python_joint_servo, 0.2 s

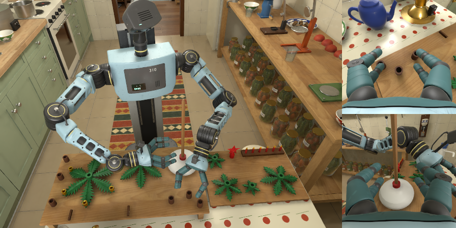R joints 87 41 -110 89 18 48 150, 492 18 196, -5 100 -2, 100 5 1, 72, tips 19 -44 131, 19 44 131, -19 44 131, -19 -44 132. L joints 53 31 -51 89 54 -50 93, 649 49 136, 62 -54 -58, -66 -75 0, 69, tips 19 43 131, 19 -42 131, -19 -42 131, -19 42 131. Torso joints 599. Base. Camera 1089 -117 948, -72 18 -67, 26 97 -2
right.servo_j([1.524, 0.714, -1.925, 1.556, 0.317, 0.830, 2.620])
right.gripper.move(0.072)
right.move_thumb(0.019, -0.044, 0.131)
right.move_index(0.019, 0.044, 0.131)
right.move_middle(-0.019, 0.044, 0.131)
right.move_ring(-0.019, -0.044, 0.132)
left.servo_j([0.924, 0.533, -0.896, 1.561, 0.950, -0.869, 1.628])
left.gripper.move(0.069)
left.move_thumb(0.019, 0.043, 0.131)
left.move_index(0.019, -0.042, 0.131)
left.move_middle(-0.019, -0.042, 0.131)
left.move_ring(-0.019, 0.042, 0.131)
torso.move(0.599)
base.move(0.000, 0.000, 0.000)

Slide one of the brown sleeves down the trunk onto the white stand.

right.servo_j([1.514, 0.781, -1.908, 1.595, 0.345, 0.787, 2.605])
right.move_thumb(0.019, -0.045, 0.131)
right.move_middle(-0.019, 0.045, 0.131)
left.servo_j([0.924, 0.532, -0.897, 1.561, 0.949, -0.870, 1.629])
left.gripper.move(0.068)
left.move_thumb(0.019, 0.042, 0.131)
left.move_index(0.019, -0.042, 0.132)
left.move_middle(-0.019, -0.042, 0.132)
